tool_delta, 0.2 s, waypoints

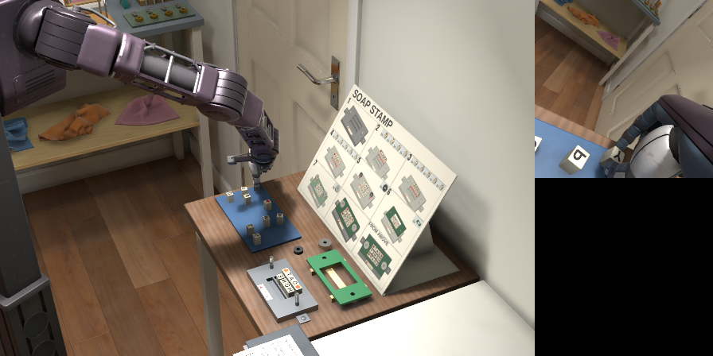R -56 1107 1579, 0 100 2, -13 -2 99, 7, tips 13 25 105, 13 53 106, 5 36 62, -8 34 56, -18 33 50. Base. Camera 1140, -1 57 82, 100 3 0

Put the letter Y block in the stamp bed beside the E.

R500500500500500500494t500504500i501493500m500500500r500500500l500500500 B500500500
